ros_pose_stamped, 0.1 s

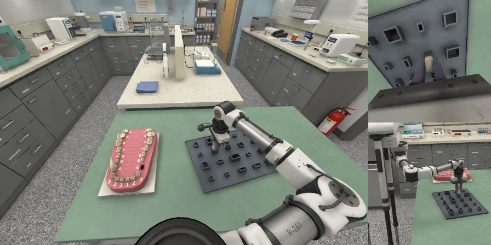R 680 -188 57, 1 -1 -100, 98 20 1, 20. Base. Head -3 42. Camera 253 -5 609, 74 -5 -67, -6 -100 0
pose: {position: {x: 0.6805, y: -0.1880, z: 0.0570}, orientation: {x: 0.632, y: 0.775, z: 0.001, w: 0.007}}
gripper: {position: 0.0198}
base: {forward: 0.0000, left: 0.0000, turn_left: 0.000}
head: {pan: -0.061, tilt: 0.733}

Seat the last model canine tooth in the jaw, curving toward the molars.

pose: {position: {x: 0.6805, y: -0.1880, z: 0.0660}, orientation: {x: 0.632, y: 0.775, z: 0.001, w: 0.007}}
gripper: {position: 0.0000}
base: {forward: 0.0001, left: 0.0000, turn_left: 0.000}
head: {pan: -0.060, tilt: 0.733}
